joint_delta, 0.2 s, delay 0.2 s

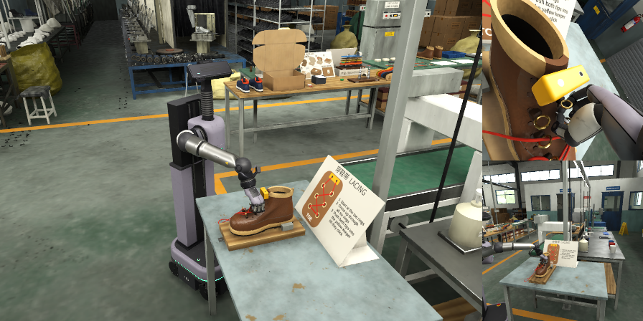R joints 121 40 45 63 -66 -57 26, 630 -275 129, -19 10 -98, 96 -18 -20, 0, tips 14 33 90, 17 44 92, 5 36 57, -8 35 51. Torso joints 677. Base. Camera 1423 -1220 968, -61 66 -44, 74 68 -1

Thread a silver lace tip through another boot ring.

R480624568566565609497500t501502499i500498499m500501499r500500499 B500500500
